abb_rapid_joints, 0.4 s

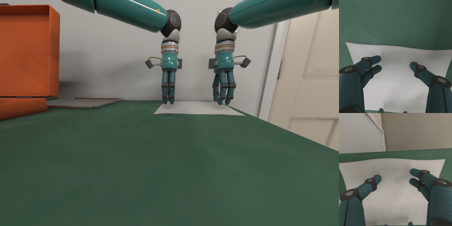R joints 116 36 -74 57 94 -95 -142, 626 -77 932, 0 -1 -100, -99 -14 0, 59, tips 0 -39 146, 12 38 146, -12 38 147. L joints 123 46 -91 70 -72 85 57, 600 103 933, -1 1 -100, 99 14 -1, 60, tips 0 39 146, 12 -38 146, -12 -37 147. Torso joints 404. Base. Head 12 14. Camera 190 19 982, 95 19 -25, 20 -98 0
T_ROB_R: MoveAbsJ [115.8,36.5,-74.5,57.4,94.0,-94.6,-141.8], vmax, fine, tool0;
T_ROB_R: g_MoveTo 59.3;
T_ROB_R: Set_thumb [0.0,-38.6,145.7];
T_ROB_R: Set_index [11.5,37.9,146.3];
T_ROB_R: Set_middle [-11.5,37.6,146.7];
T_ROB_L: MoveAbsJ [123.2,45.5,-91.3,70.0,-72.2,85.2,56.8], vmax, fine, tool0;
T_ROB_L: g_MoveTo 59.8;
T_ROB_L: Set_thumb [0.0,39.2,145.7];
T_ROB_L: Set_index [11.5,-37.9,146.4];
T_ROB_L: Set_middle [-11.5,-37.5,147.0];
Set_torso [404.1];
Set_base [0.0,0.0,0.0];
Set_head [11.6,14.2];

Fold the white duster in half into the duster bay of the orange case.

T_ROB_R: MoveAbsJ [114.8,36.3,-74.5,57.7,93.4,-93.7,-141.6], vmax, fine, tool0;
T_ROB_R: g_MoveTo 59.6;
T_ROB_R: Set_thumb [0.0,-38.9,145.7];
T_ROB_R: Set_index [11.5,38.2,146.3];
T_ROB_R: Set_middle [-11.5,38.0,146.7];
T_ROB_L: MoveAbsJ [122.2,45.4,-91.5,70.4,-72.8,84.1,57.0], vmax, fine, tool0;
T_ROB_L: g_MoveTo 60.1;
T_ROB_L: Set_thumb [0.0,39.5,145.7];
T_ROB_L: Set_index [11.5,-37.6,146.4];
T_ROB_L: Set_middle [-11.5,-37.9,147.0];
Set_base [-0.1,0.1,0.0];
